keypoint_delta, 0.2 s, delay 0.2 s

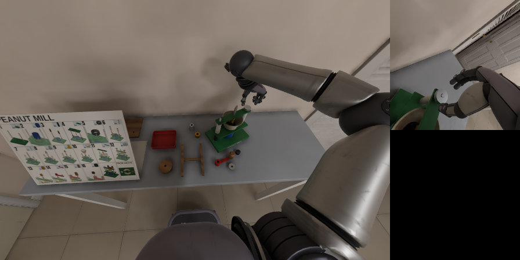R 226 369 409, 0 100 0, 98 0 21, 40, tips 12 12 105, 20 65 105, 6 65 105, -9 34 55. Base. Head -4 54. Camera 574, 0 81 59, 100 0 0

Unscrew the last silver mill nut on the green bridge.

R499528500496499498505500500t500500500m500500500r500500499 B500500500
